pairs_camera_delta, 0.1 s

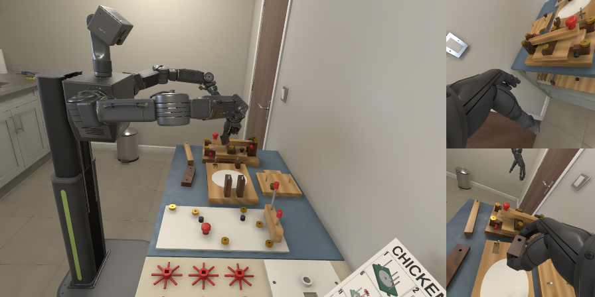R 9 -51 1094, -34 83 45, 31 -35 88, 39, tips 14 11 104, 19 63 105, 6 63 105, -8 36 47, -18 35 43. L -39 -246 1588, -9 91 41, -85 -29 45, 81, tips 13 10 103, 18 -89 104, 3 -90 105, -11 -90 102, -24 -88 86. Base. Camera 1469, 10 -91 -41

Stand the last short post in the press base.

R: position x=-18 y=-38 z=+35 rotation rx=+2.2 ry=-15.0 rz=-6.7 grip=-15 thumb thumb_x=+1 thumb_y=+16 thumb_z=-3 index index_x=+0 index_y=-8 index_z=-2 middle middle_x=+0 middle_y=-8 middle_z=-2 ring ring_x=+0 ring_y=+0 ring_z=+0 little little_x=+0 little_y=+0 little_z=+0 | L: position x=+0 y=+0 z=+0 | base forward=+0 left=+0 turn_left=+0.0
